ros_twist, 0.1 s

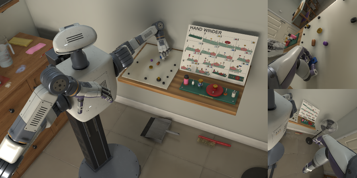R 299 -119 458, -1 0 -100, 18 98 0, 96, tips 15 -12 123, 21 106 124, 4 106 125, -13 107 122, -28 104 102. L -62 696 5, 11 14 -98, -77 64 0, 7, tips 18 -31 106, 18 -62 107, 7 -44 68, -10 -40 61, -21 -40 54. Base. Camera 935 -439 1186, -55 46 -70, 70 71 -9

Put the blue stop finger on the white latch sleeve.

right_twist: {linear: {x: 0.000, y: 0.000, z: 0.000}, angular: {x: 0.00, y: 0.00, z: 0.00}}
right_gripper: {position: 0.096}
right_thumb: {thumb_x: 0.000, thumb_y: 0.000, thumb_z: 0.000}
right_index: {index_x: 0.000, index_y: 0.000, index_z: 0.000}
right_middle: {middle_x: 0.000, middle_y: 0.000, middle_z: 0.000}
right_ring: {ring_x: 0.000, ring_y: 0.000, ring_z: 0.000}
right_little: {little_x: 0.000, little_y: 0.000, little_z: 0.000}
left_twist: {linear: {x: 0.003, y: -0.003, z: 0.023}, angular: {x: 0.00, y: 0.00, z: 0.00}}
left_gripper: {position: 0.000}
left_thumb: {thumb_x: 0.000, thumb_y: 0.000, thumb_z: 0.000}
left_index: {index_x: 0.000, index_y: 0.000, index_z: 0.000}
left_middle: {middle_x: 0.000, middle_y: 0.000, middle_z: 0.000}
left_ring: {ring_x: 0.001, ring_y: -0.010, ring_z: -0.014}
left_little: {little_x: 0.000, little_y: -0.005, little_z: -0.012}
cmd_vel: {linear: {x: 0.000, y: 0.000}, angular: {z: 0.00}}
